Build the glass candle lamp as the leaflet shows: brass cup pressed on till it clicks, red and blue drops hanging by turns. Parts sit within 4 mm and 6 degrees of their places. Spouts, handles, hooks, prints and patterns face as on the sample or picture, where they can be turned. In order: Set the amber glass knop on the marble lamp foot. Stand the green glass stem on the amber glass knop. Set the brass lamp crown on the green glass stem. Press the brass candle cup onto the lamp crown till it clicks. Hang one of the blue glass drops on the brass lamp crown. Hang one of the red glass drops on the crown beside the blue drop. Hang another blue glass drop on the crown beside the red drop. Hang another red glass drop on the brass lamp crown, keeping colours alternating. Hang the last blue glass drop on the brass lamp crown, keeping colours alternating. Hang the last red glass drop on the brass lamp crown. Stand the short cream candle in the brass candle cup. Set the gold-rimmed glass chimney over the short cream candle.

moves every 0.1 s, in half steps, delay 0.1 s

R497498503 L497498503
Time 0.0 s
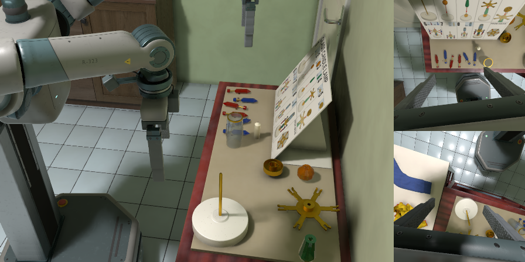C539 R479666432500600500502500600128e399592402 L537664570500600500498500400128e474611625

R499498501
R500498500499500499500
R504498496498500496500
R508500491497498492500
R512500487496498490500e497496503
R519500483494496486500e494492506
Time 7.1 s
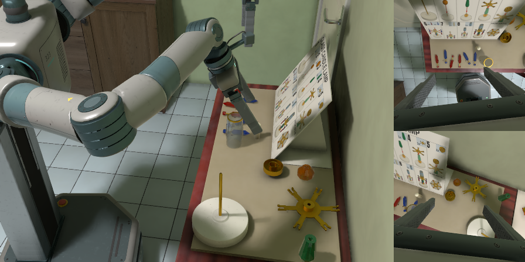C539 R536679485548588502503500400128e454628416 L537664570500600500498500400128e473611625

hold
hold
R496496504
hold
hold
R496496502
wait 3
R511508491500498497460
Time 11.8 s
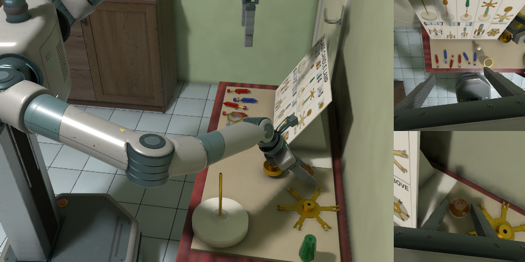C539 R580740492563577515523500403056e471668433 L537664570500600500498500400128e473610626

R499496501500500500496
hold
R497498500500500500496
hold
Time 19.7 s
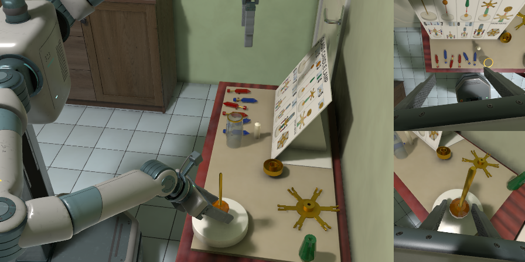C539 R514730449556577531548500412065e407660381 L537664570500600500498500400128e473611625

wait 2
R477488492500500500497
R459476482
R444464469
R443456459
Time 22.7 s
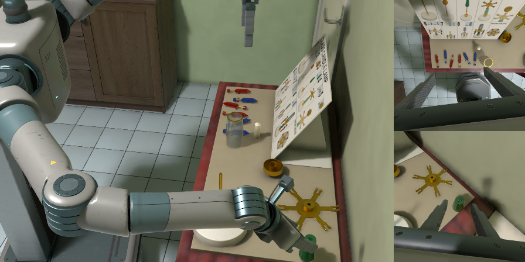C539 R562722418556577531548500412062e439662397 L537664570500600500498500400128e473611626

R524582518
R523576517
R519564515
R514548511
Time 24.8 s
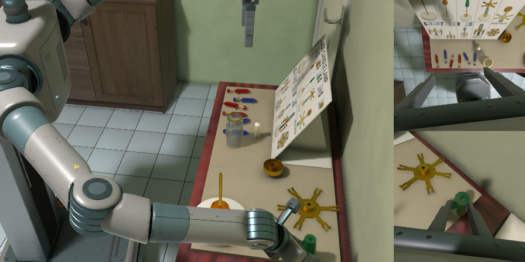C539 R568741421556577531548500412043e445671403 L537664570500600500498500400128e473611626

hold
hold
hold
R499494501
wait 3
R497470503
R496446504500498500500
R486420509500484500500
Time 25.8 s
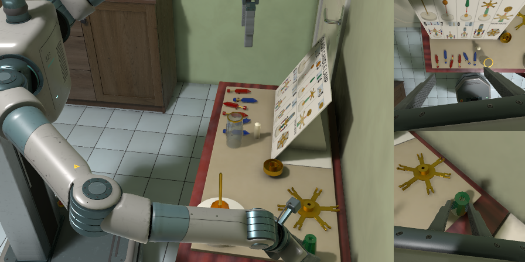C539 R568739421557576531548500412043e445669402 L537664570500600500498500400128e473611626

R471408513500466500500
R442396520500446500500
R416386527500434500500
R392384535501424501500
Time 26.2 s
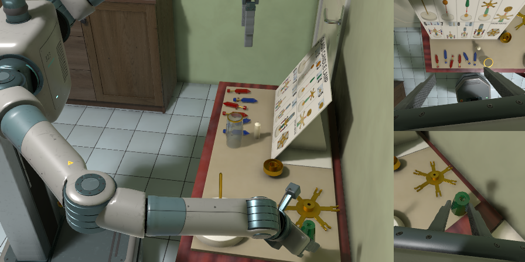C539 R562725423549577541564499423043e443664400 L537664570500600500498500400128e473611626

R379382539503420500500
R372386538503420500500
R369388538501420501500e494458497
R366390535500420500500e499454499
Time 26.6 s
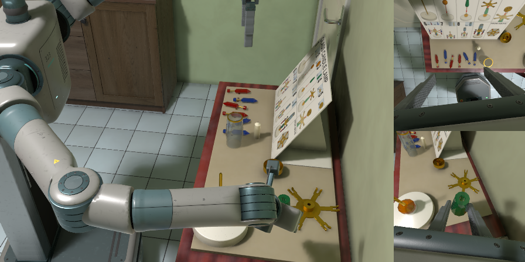C539 R544706429528576558591499458043e439658397 L537664570500600500498500400128e473611626

R368392537500420500500
R378406541501424501500
R392424546501432501500
R419454550500444503500
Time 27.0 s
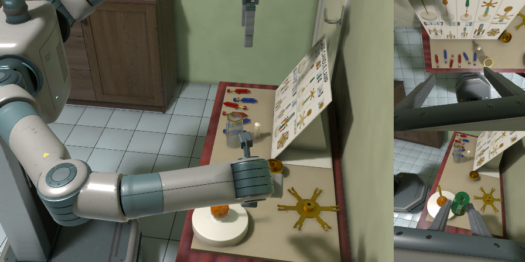C539 R523690434501576564600499500043e438652396 L537664570500600500498500400128e473611626

R443480548500458503500
R468494536501474501500
R483498520500486500500
R492498509
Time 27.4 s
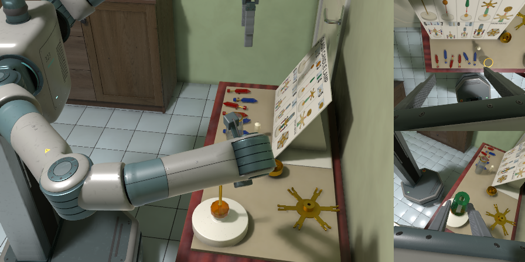C539 R515687441486576563598500522043e440651398 L537664570500600500498500400128e473611625

R496498504500498500500
hold
R497496503
R495498514
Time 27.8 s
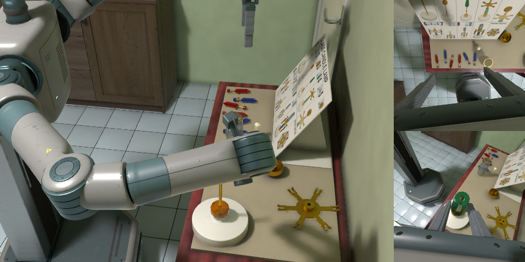C539 R514687442485576563597500524043e440651398 L537664570500600500498500400128e473611625

R489500534
R485506547
R484514548
R488520538
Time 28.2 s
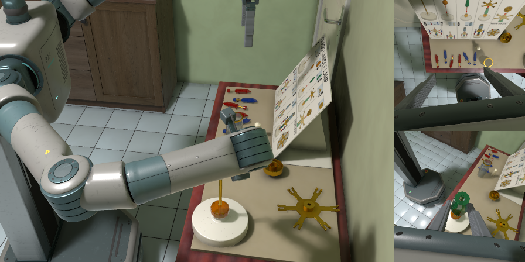C539 R513688447485577563597500524043e439652397 L537664570500600500498500400128e473611625

R492522523
R496522510
R497520506
R497516503
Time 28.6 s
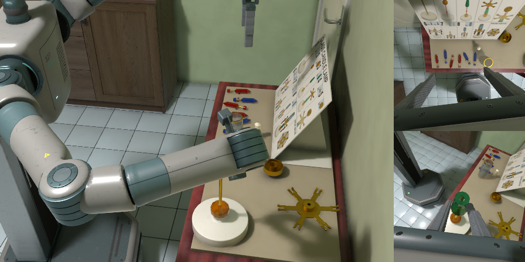C539 R512692450485576563597500524043e438654396 L537664570500600500498500400128e473611625

hold
hold
hold
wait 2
R497524503e506506503
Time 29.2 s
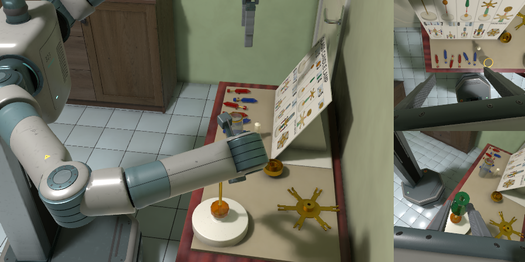C539 R512694450485576563597500524043e438655396 L537664570500600500498500400128e473611625

R497552503e503514503
R497580503
R499592501
R499594501
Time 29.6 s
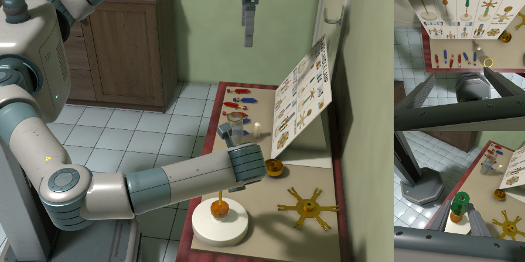C539 R512705450485576563597500524043e438658396 L537664570500600500498500400128e473611626

R499586501
R497568503
R497546503
R497528503
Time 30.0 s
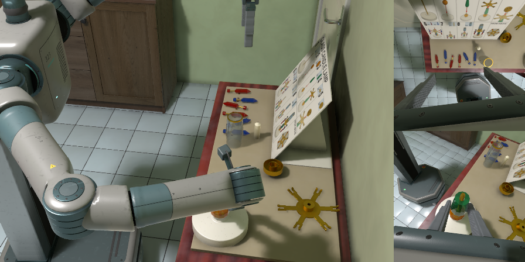C539 R512717450485576563597500524043e437664396 L537664570500600500498500400128e473611626

R499516501
hold
hold
hold
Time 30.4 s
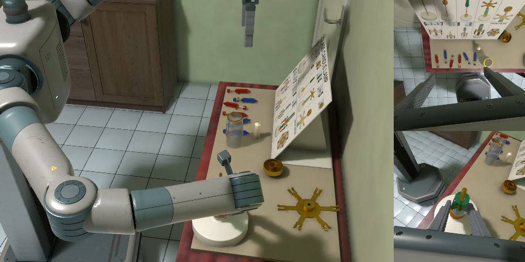C539 R512720450485576563597500524043e437665396 L537664570500600500498500400128e473611626

hold
hold
R497498503500500500516
hold
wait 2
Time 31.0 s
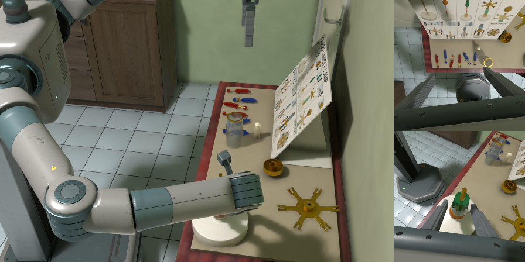C539 R512720450485576563597500524059e437665396 L537664570500600500498500400128e473611625

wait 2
R501484484
R505470469
R510454452497500497500
R517448444494496494500
R536454443488490486500
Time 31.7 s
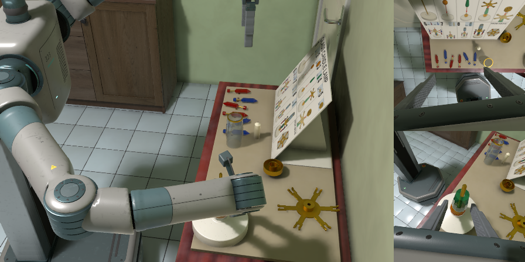C539 R513715445485577563597499524059e438662396 L537664570500600500498500400128e473611626

R560468446481484479500
R593490458474478472500
R620510471468474467500e596474581
R637524487464470465500e611478607
